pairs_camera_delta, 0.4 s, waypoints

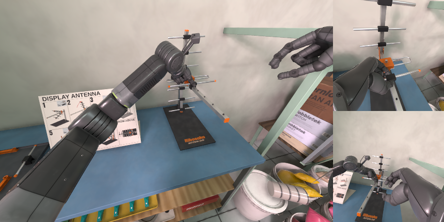R 285 -106 297, -58 39 71, -6 -89 45, 24, tips 15 28 124, 24 66 125, 6 66 125, -10 40 66, -22 39 59. L 120 -132 560, 65 53 54, 25 53 -81, 6, tips 16 -33 123, 16 -63 125, 7 -45 63, -10 -43 56, -22 -42 51. Base. Head 9 29. Camera 514, -2 -81 -58

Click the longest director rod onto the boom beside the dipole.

R: position x=+0 y=+0 z=+0 rotation rx=-0.1 ry=+0.0 rz=+0.0 grip=+1 thumb thumb_x=+0 thumb_y=+0 thumb_z=+0 middle middle_x=+0 middle_y=+0 middle_z=+0 ring ring_x=+0 ring_y=+0 ring_z=-1 little little_x=+0 little_y=+0 little_z=+0 | L: position x=+1 y=+17 z=+12 rotation rx=-0.9 ry=-0.2 rz=+0.3 grip=-6 thumb thumb_x=+5 thumb_y=-41 thumb_z=-24 index index_x=+8 index_y=+43 index_z=-25 ring ring_x=+0 ring_y=+0 ring_z=+0 little little_x=+0 little_y=+0 little_z=+0 | base forward=+0 left=+0 turn_left=+0.0 | head pan=-0.1 tilt=+0.0
